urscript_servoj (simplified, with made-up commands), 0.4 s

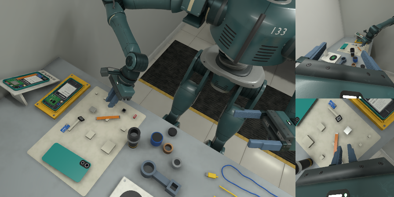R joints 56 69 -75 124 -138 83 92, 428 -332 54, 40 -26 -88, -55 -84 0, 18. L joints 9 12 8 137 -104 74 -49, 402 103 277, 49 -87 -7, -83 -44 -36, 110. Torso joints 378. Base. Camera 808 -13 773, -54 -24 -81, -53 84 11
right: servoj([0.9696, 1.1979, -1.3010, 2.1703, -2.4116, 1.4521, 1.6021])
right: rq_move(213)
left: servoj([0.1548, 0.2131, 0.1358, 2.3839, -1.8069, 1.2962, -0.8620])
left: rq_move(0)
set_torso([0.378])
set_base([0.000, 0.000, 0.0000])

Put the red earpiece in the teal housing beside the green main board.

right: servoj([0.9118, 1.1574, -1.3501, 2.3076, -2.6095, 1.3971, 1.5115])
left: servoj([0.1530, 0.2127, 0.1358, 2.3836, -1.8069, 1.2956, -0.8640])
